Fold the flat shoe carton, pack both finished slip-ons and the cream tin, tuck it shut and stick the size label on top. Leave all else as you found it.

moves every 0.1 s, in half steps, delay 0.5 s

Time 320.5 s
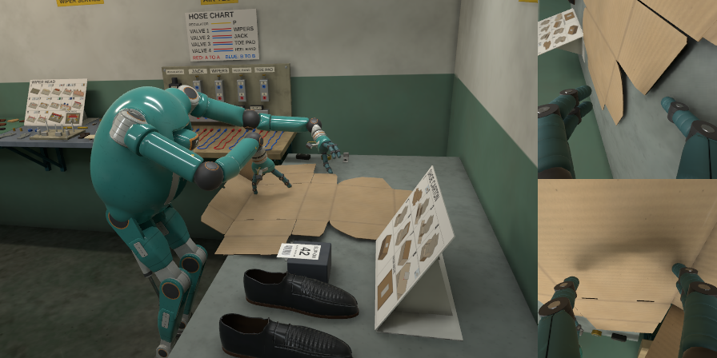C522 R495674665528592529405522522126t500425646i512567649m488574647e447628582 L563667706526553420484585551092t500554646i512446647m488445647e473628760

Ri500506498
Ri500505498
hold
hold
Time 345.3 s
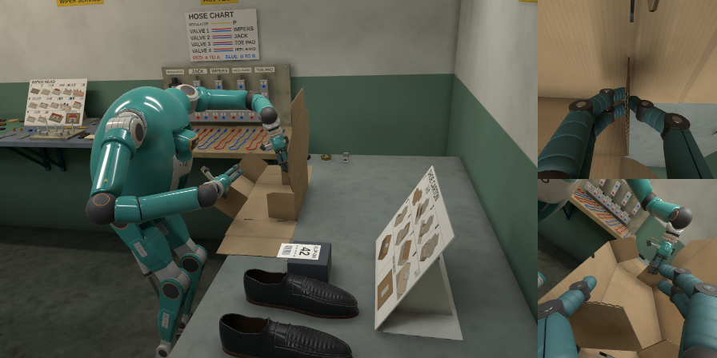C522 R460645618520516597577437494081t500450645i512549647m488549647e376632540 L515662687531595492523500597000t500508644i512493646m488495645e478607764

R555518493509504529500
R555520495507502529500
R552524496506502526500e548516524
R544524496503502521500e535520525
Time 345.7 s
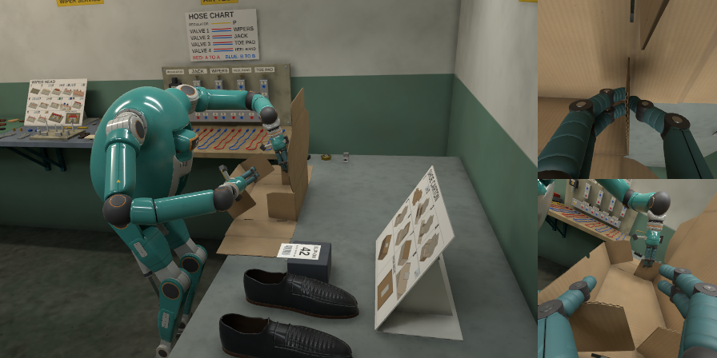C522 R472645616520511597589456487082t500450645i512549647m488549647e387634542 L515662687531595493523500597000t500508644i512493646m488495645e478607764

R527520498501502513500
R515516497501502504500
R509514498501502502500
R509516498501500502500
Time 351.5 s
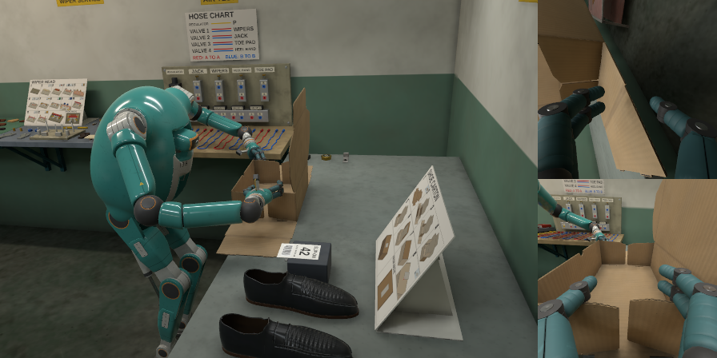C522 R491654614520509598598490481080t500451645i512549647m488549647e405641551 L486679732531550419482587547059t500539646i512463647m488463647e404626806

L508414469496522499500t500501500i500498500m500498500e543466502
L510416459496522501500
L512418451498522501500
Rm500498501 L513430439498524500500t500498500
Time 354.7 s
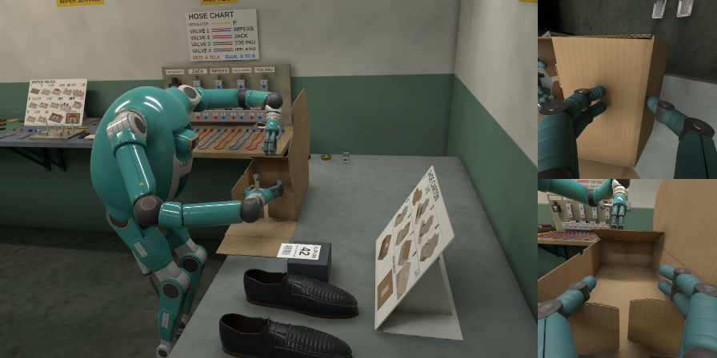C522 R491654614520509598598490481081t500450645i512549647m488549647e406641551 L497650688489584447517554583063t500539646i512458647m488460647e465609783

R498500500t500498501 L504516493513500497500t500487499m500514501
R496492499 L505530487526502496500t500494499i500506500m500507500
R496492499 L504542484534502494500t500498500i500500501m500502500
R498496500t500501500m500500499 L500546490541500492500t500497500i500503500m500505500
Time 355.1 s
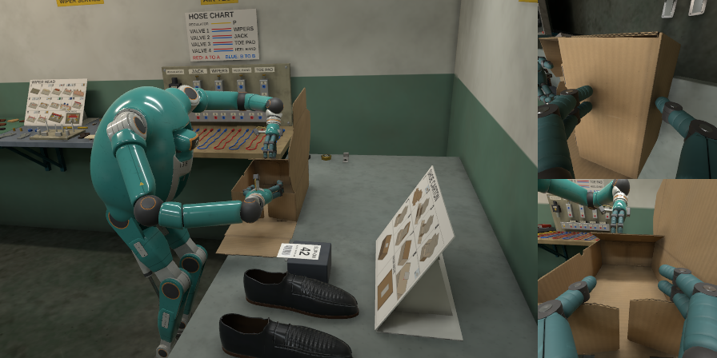C522 R491654614520509598598490481082t500450645i512549647m488549647e406641551 L497652686488582444517557580083t500547646i512448646m488444646e464610783

R500500500 L499548496544500490500t500495500i500505500m500505500
Rt500502500 L499550504544500490500
L502548509541500492500t500495500i500505500m500505500
Rm500500501 L503540513539500493500t500495500i500505500m500506500
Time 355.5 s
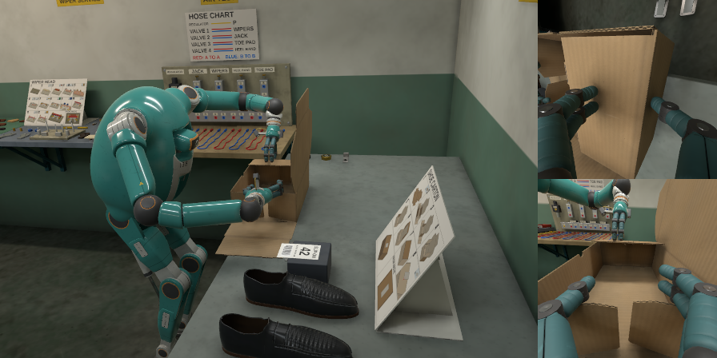C522 R491652614520509598598490481084t500448646i512549647m488549647e405640550 L497656685490589455519546587067t500539645i512455646m488454647e470611777

L504532515534500494500i500505500m500506500
L506528516531500493500t500496500i500506500m500506500
L508526516522500495500t500496500i500505500m500506500
L511524515515500497500t500496500i500505500m500506500
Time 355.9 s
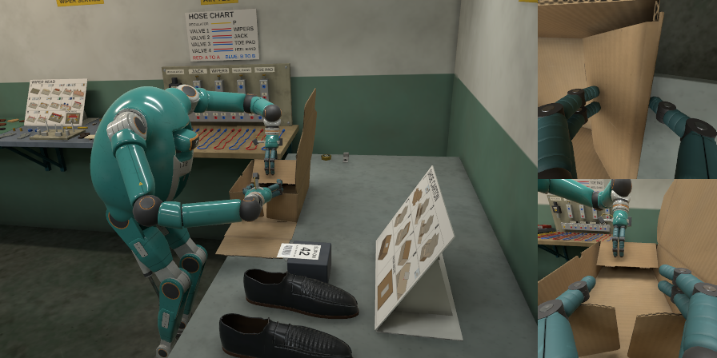C522 R491652614520509598598490481083t500449646i512549647m488549646e405640551 L498665685496598481521520596061t500535645i512457646m488457646e476611768

L508514508t500496500i500505500m500506500
L503506503t500495499i500506499m500506499
Lt500494498i500506499m500507499
Lt500494498i500507499m500508499
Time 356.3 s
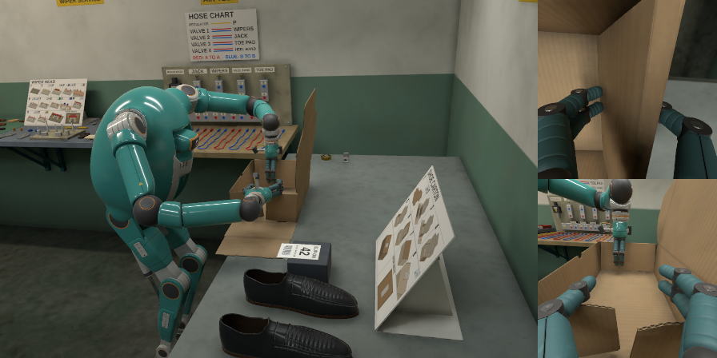C522 R491652614520509598598490481082t500450646i512549647m488549647e405640551 L499672689502600507521493598052t500531645i512461646m488461646e480612758

Lt500494499i500506500m500507500
Lt500495499i500506499m500507499
Lt500494499i500507499m500508499
Lt500493499i500507499m500509499
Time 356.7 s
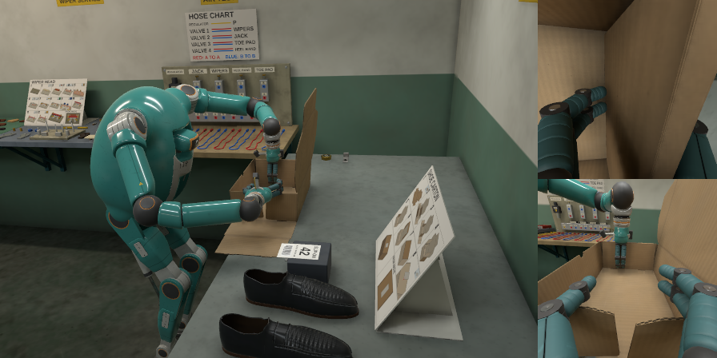C522 R491652614520509598598490481082t500450646i512549647m488549647e405640551 L501675691503599513521487597042t500526645i512466646m488466646e481613756

Lt500493498i500508499
L498498500t500491498i500508499m500510498
Lt500490497i500509498m500511497
L500500500t500489496i500510498m500512497
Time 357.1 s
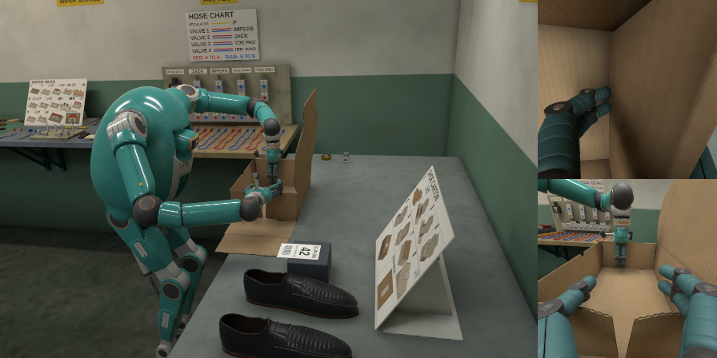C522 R491652614520509598598490481082t500450646i512549647m488549647e405640551 L501675691503599513521487597030t500519643i512472646m488472646e480613756

L502498500494500501500t500488496i500511498m500512497
L502496500485500503500t500487495i500511497m500513497
L500494502481500504500t500486495i500511497m500513497
L500494502480500505500t500485494i500512496m500513496
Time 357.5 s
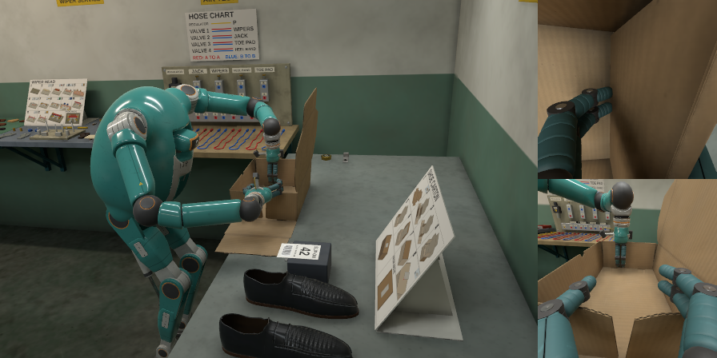C522 R491652614520509598598490481082t500450646i512549647m488549647e405640551 L500675691503599513521487597027t500518644i512474646m488474646e480613757

L500494500480500505500t500485494i500513496m500514496
L501496502483500504500t500485494i500513496m500515495e487494530
L500496502489500502500t500486494i500514496m500516495
Rt500500499 Lt500486494i500515495m500516494
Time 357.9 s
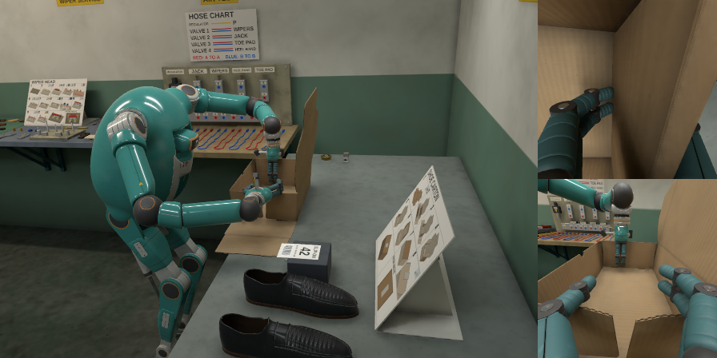C522 R491652614520509598598490481082t500450646i512549647m488549647e405640551 L501674691501600506521494598023t500516644i512476646m488476646e479613759

Lt500486494i500515495m500517494
Lt500485494i500515495m500516494
Lm500516494
Lt500486494i500513496
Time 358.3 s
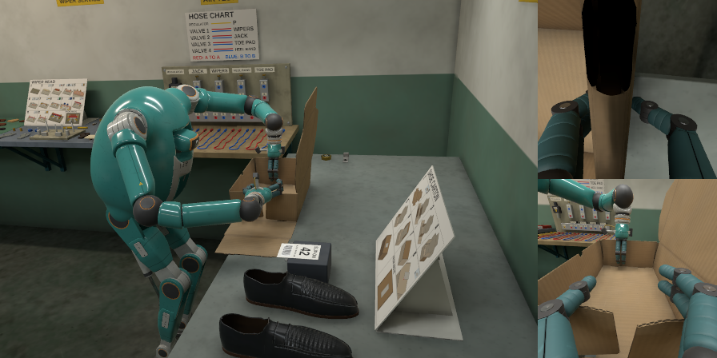C522 R491652614520509598598490481082t500450646i512549647m488549647e405640550 L500673691498600492521508597015t500511642i512479646m488479646e476612767

Lt500486494m500514495
Rt500500501 Li500513496m500514495
hold
Lt500485493i500513495m500515495
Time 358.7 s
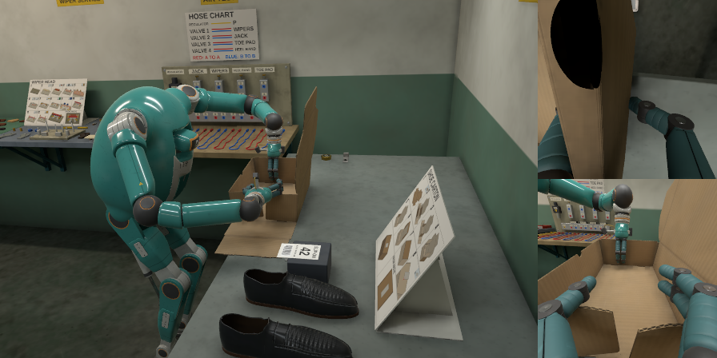C522 R491652614520509598598490481082t500450645i512549647m488549647e405640550 L500673691498600492521509597007t500508642i512484645m488484645e476612767

hold
Rt500501500
hold
hold
L499510498502500499500t500488494i500511496m500513495
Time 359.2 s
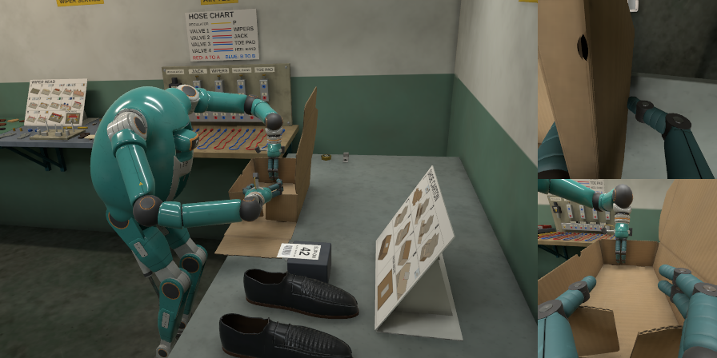C522 R491652614520509598598490481082t500450646i512549647m488549647e405640550 L500673691498600492521509597004t500507643i512486645m488486645e476612767

L499520498506500499500t500490495i500509496m500511495
L500524500506500499500t500492496i500508497m500510496
R500500500 L500522500504500499500t500493497i500507497m500508497
L500528500504500499500t500494498i500506498
L500532500506500501500t500494498m500507498
Rt500499500 L500528500508500500500m500506498
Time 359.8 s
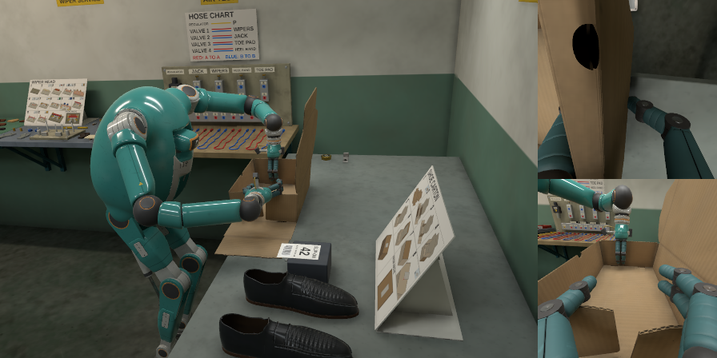C522 R491652614520509598598490481081t500450646i512549647m488549647e405640550 L500675691499600493521507597004t500507643i512486645m488486646e476612767

L500530500511500498500i500505499
L498530500515500499500
L499530498518500500500
L499532498521500499500
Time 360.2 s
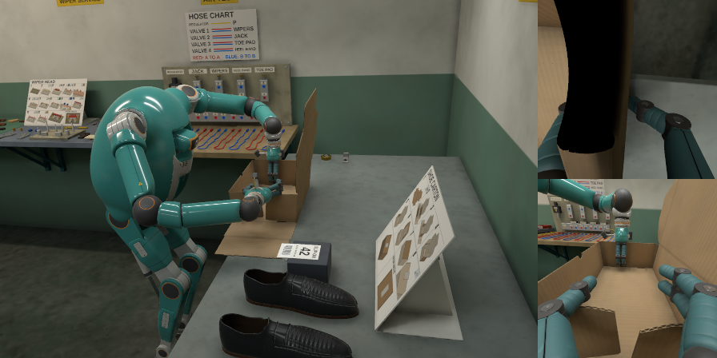C522 R490652614520509598598490481081t500451646i512549647m488549647e405640551 L500677691500600496521504598004t500507643i512486645m488486645e477614765

L496532499523500497500t500496498m500508498
hold
hold
L498520491t500498499i500507498m500507498
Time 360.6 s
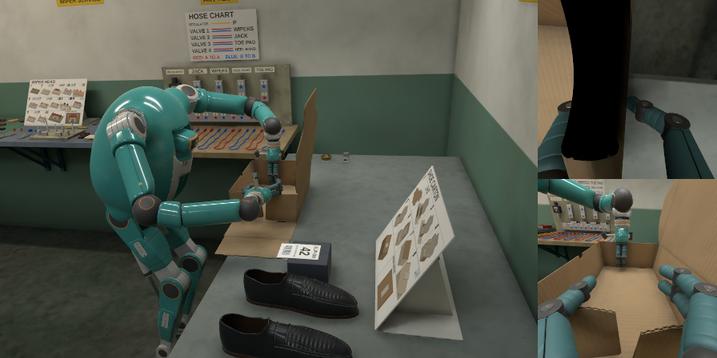C522 R490652614520509598598490481082t500450646i512549647m488549647e405640551 L501677691501600499521501598005t500506643i512484646m488483646e477614763

L499506485t500499500i500502500m500502500
L502488490515500499500t500501500i500499500m500499500
L501468494510502500500
L503442497504502499500t500502500i500499499m500499499
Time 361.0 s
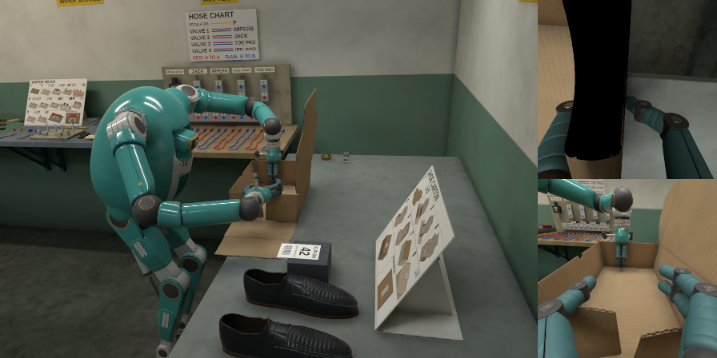C522 R490652614520509598598490481082t500450646i512549647m488549647e405640551 L501677691502600501522498598005t500504642i512482646m488482646e478614762

R498496500 L502424499498500500500t500500499i500501500m500501500
R498480493 L504406501496500501500t500505500i500496500m500495500
R493466480 L505398495495500503500t500512501
R478468447 L507414465t500521502i500488500m500487500
